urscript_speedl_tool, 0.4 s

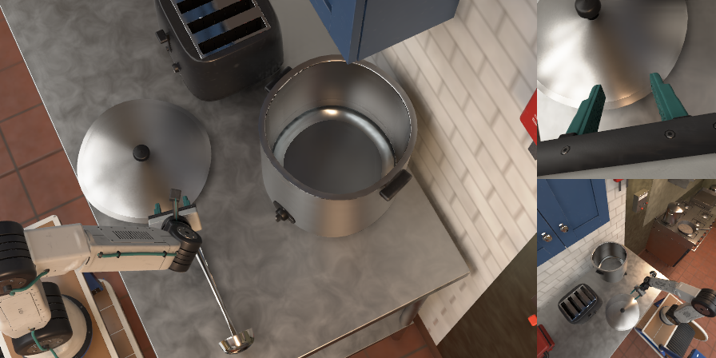R -269 1990 679, -18 71 68, 96 -1 27, 56. Camera 2069, -2 94 35, 100 2 0

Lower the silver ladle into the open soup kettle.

speedl(in_tool([-0.149, 0.068, -0.130, 0.19, -0.07, -0.17]), a=5)
rq_move(126)
